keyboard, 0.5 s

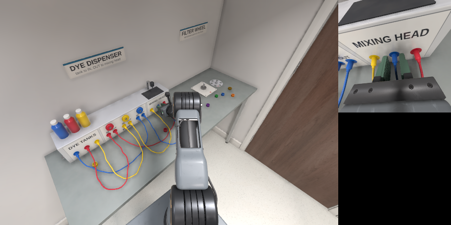R -56 690 762, -62 39 68, 74 0 67, 24. Base. Camera 747, 0 70 72, 100 0 0

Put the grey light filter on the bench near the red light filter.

> d25 r14 s19 q2
